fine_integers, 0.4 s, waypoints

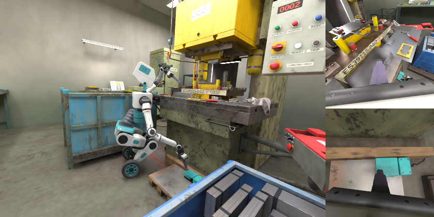R 461 -428 87, 39 1 -92, 20 -98 7, 0. L 470 -81 958, 69 -39 -61, -48 -88 1, 0. Base. Camera -150 -1609 890, 27 95 -16, 96 -26 4
46079,-42774,8689,30340,3239,6208,0,46966,-8139,95783,25461,-6487,12501,0,0,0,0

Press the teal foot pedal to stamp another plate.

47362,-42717,4025,30250,3014,6495,0,46975,-8159,95766,25459,-6491,12497,0,6,3,1
